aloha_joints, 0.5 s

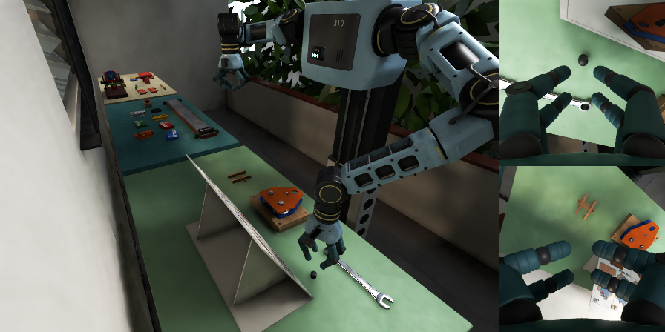R joints 55 75 -50 138 -91 100 116, 334 -247 369, 1 1 -100, -56 83 1, 19, tips 19 -17 109, 19 18 109, -19 17 109, -19 -17 109. L joints 52 64 -97 100 -118 54 -23, 371 314 72, 1 0 -100, 36 -93 0, 25, tips 19 21 131, 19 -20 131, -19 -20 131, -19 20 131. Torso joints 934. Base. Camera 746 645 620, -41 -76 -50, -88 48 -2
[0.910, 1.115, -1.686, 1.745, -2.059, 0.945, -0.394, 0.22, 0.019, 0.021, 0.131, 0.019, -0.020, 0.131, -0.019, -0.020, 0.131, -0.019, 0.020, 0.131, 0.960, 1.307, -0.865, 2.414, -1.590, 1.740, 2.029, 0.17, 0.019, -0.017, 0.109, 0.019, 0.018, 0.109, -0.019, 0.017, 0.109, -0.019, -0.017, 0.109, 0.934, 0.000, 0.000, 0.000]

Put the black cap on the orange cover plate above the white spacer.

[0.912, 1.112, -1.685, 1.742, -2.057, 0.948, -0.396, 0.22, 0.019, 0.020, 0.131, 0.019, -0.021, 0.131, -0.019, -0.021, 0.131, -0.019, 0.020, 0.131, 0.954, 2.070, -0.959, 2.405, -1.339, 1.397, 1.381, 0.17, 0.019, -0.017, 0.109, 0.019, 0.018, 0.109, -0.019, 0.017, 0.109, -0.019, -0.017, 0.108, 0.934, 0.000, 0.000, 0.000]
